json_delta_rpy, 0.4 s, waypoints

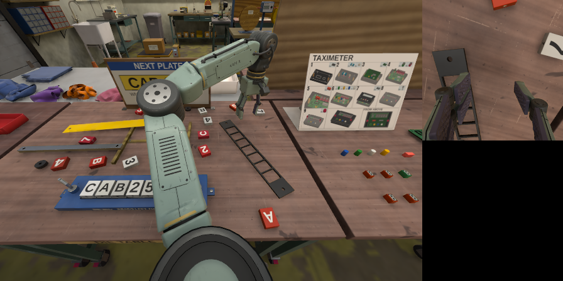R 765 -158 68, -1 1 -100, 32 -95 -1, 64. Base. Head 0 45. Camera 238 0 421, 71 0 -71, 0 -100 0

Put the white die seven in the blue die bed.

{"arm": {"position": {"x": 86.2, "y": -85.0, "z": -7.7}, "rotation": {"roll": -0.3, "pitch": -0.8, "yaw": -13.9}}, "base": {"forward": -0.1, "left": 0.1, "turn_left": 0.0}}
